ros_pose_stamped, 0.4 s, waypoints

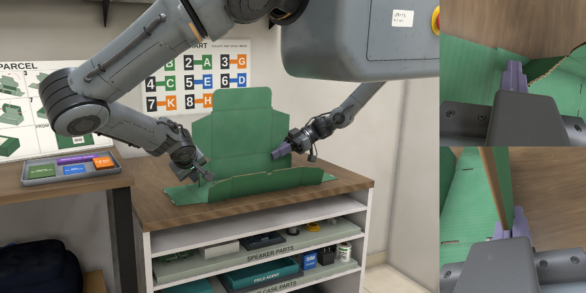R 510 -187 67, 15 92 -37, 99 -11 11, 6. L 507 121 41, 59 -45 -67, -9 -86 50, 0. Base. Camera -471 575 414, 84 -47 -25, -49 -87 -1
right_pose: {position: {x: 0.5101, y: -0.1874, z: 0.0669}, orientation: {x: -0.596, y: -0.574, z: -0.449, w: 0.338}}
right_gripper: {position: 0.0063}
left_pose: {position: {x: 0.5070, y: 0.1211, z: 0.0412}, orientation: {x: 0.913, y: 0.039, z: 0.312, w: 0.259}}
left_gripper: {position: 0.0000}
base: {forward: 0.0000, left: 0.0000, turn_left: 0.000}

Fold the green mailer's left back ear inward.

right_pose: {position: {x: 0.5098, y: -0.1864, z: 0.0640}, orientation: {x: -0.596, y: -0.575, z: -0.448, w: 0.338}}
right_gripper: {position: 0.0000}
left_pose: {position: {x: 0.4778, y: 0.0669, z: 0.0492}, orientation: {x: 0.945, y: 0.004, z: 0.251, w: 0.209}}
left_gripper: {position: 0.0004}
base: {forward: 0.0000, left: -0.0001, turn_left: 0.000}
